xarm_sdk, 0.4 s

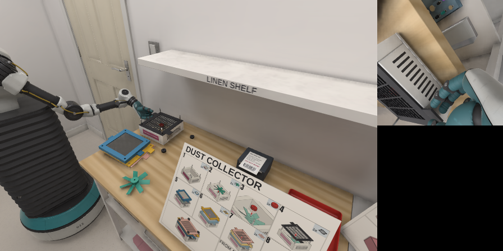R 598 -453 68, 41 -90 13, -5 -17 -98, 15, tips 15 32 125, 24 62 126, 6 62 126, -10 40 66, -22 39 60. Base. Camera 67 -1345 647, 57 61 -55, 72 -69 -1
arm.set_servo_cartesian([598.2, -453.5, 68.3, -82.5, -6.6, -156.5])
arm.set_gripper_position(135)
arm.move_thumb(15.2, 31.6, 124.6)
arm.move_index(24.1, 61.7, 125.8)
arm.move_middle(5.9, 61.9, 125.5)
arm.move_ring(-9.8, 40.1, 66.2)
arm.move_little(-21.6, 39.2, 59.7)
base.move(0.0, 0.0, 0.0)

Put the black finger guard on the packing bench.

arm.set_servo_cartesian([603.1, -464.2, 67.4, -79.5, -6.6, -156.1])
arm.move_thumb(15.3, 31.3, 124.4)
arm.move_index(24.1, 61.6, 125.9)
arm.move_middle(6.3, 62.4, 125.6)
arm.move_little(-21.4, 39.3, 59.8)
